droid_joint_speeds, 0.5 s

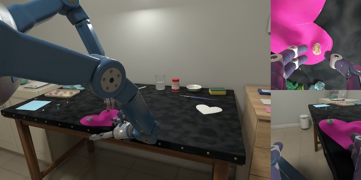R joints 73 -21 42 67 -83 -59, 403 171 21, -58 79 -21, 80 60 2, 126, tips 0 -75 146, 12 74 147, -12 74 147. L joints 124 32 106 -64 -20 -51, 474 374 42, 4 5 -100, -9 100 4, 31, tips 0 25 145, 12 -24 147, -12 -24 147. Torso joints 732. Camera 288 -565 425, 33 89 -30, 93 -36 -5

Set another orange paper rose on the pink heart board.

[0.00, 0.00, 0.00, 0.00, 0.00, 0.00, 0.00, 0.000, 0.000, 0.000, 0.000, 0.000, 0.000, 0.000, -0.002, 0.000, -0.02, -0.46, -0.09, 1.06, 0.03, -0.73, 0.75, 0.000, 0.000, 0.000, 0.000, 0.000, 0.000, 0.000, 0.000, 0.000, 0.000]
